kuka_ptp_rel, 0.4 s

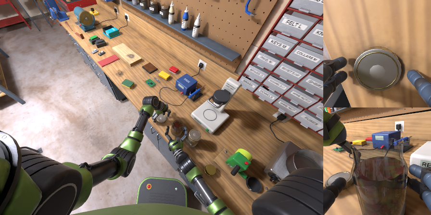R joints -31 -25 94 154 -17 -60, 463 -64 71, 99 -4 -13, -4 -100 0, 92, tips 0 -55 145, 12 54 147, -12 54 147. L joints -15 14 81 30 -70 128, 566 43 25, -2 2 -100, 45 -89 -3, 89, tips 0 54 146, 12 -52 147, -12 -52 147. Torso joints 773. Camera 103 6 866, 55 4 -84, 8 -100 0

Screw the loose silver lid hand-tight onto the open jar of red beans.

R: PTP_REL {A1 0.46, A2 0.64, A3 -0.86, A4 -0.07, A5 -0.34, A6 -0.03}
R: GRIP(92.7)
L: PTP_REL {A1 -0.02, A2 -0.04, A3 -0.53, A4 0.11, A5 0.51, A6 -0.29}
L: GRIP(89.5)
